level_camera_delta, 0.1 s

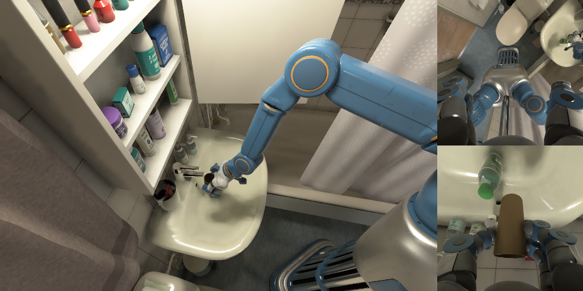R -58 726 371, -56 82 11, -21 -1 -98, 36, tips 0 -30 116, 15 28 117, -15 30 117. L 283 129 -64, 0 100 0, -53 0 85, 115, tips 0 72 116, 15 -71 117, -15 -71 117. Camera 1731, -4 81 59, 100 5 0

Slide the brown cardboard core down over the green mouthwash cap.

R502503516501502500485t500504499i500499500m501495498 L500500500
